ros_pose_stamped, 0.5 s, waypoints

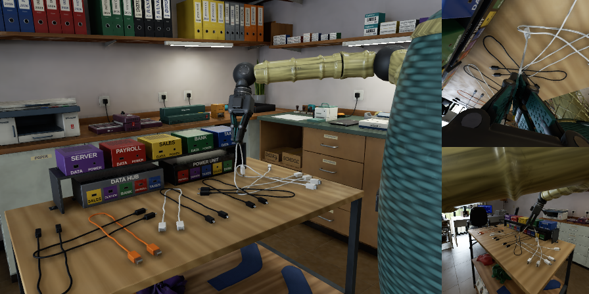R 710 -410 168, -8 40 -91, -98 -21 0, 3. Base. Camera 132 565 398, 54 -81 -23, -84 -55 -2
pose: {position: {x: 0.7103, y: -0.4102, z: 0.1684}, orientation: {x: -0.759, y: 0.616, z: 0.162, w: 0.131}}
gripper: {position: 0.0028}
base: {forward: 0.0000, left: 0.0000, turn_left: 0.000}

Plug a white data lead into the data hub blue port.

pose: {position: {x: 0.7142, y: -0.3973, z: 0.1787}, orientation: {x: -0.756, y: 0.614, z: 0.177, w: 0.141}}
gripper: {position: 0.0000}
base: {forward: 0.0004, left: 0.0000, turn_left: 0.000}
